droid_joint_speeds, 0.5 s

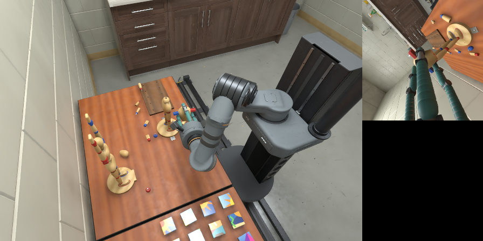R joints 27 -65 43 109 -77 115 -151, 436 -123 216, -17 -93 -32, -2 32 -95, 57. Torso joints 691. Base. Camera 668 411 920, -23 -56 -79, -93 37 0

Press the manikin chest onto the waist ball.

[0.09, 0.18, 0.16, 0.24, -1.05, 0.51, 0.01, 0.62, 0.003, 0.000, 0.000, 0.000]
